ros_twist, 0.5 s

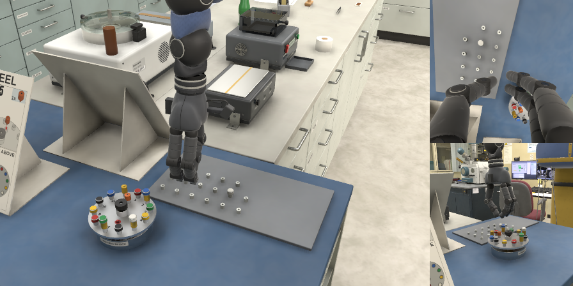R 779 -24 106, 0 10 -100, -5 99 10, 16, tips 0 -20 177, 15 19 178, -15 18 178. Base. Camera 491 667 659, 27 -79 -55, -95 -32 0

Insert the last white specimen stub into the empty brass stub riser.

twist: {linear: {x: -0.120, y: -0.099, z: -0.071}, angular: {x: -0.01, y: 0.01, z: -0.05}}
gripper: {position: 0.016}
thumb: {thumb_x: 0.000, thumb_y: 0.000, thumb_z: 0.000}
index: {index_x: 0.000, index_y: 0.000, index_z: 0.000}
middle: {middle_x: 0.000, middle_y: 0.000, middle_z: 0.000}
cmd_vel: {linear: {x: 0.000, y: 0.000}, angular: {z: 0.000}}
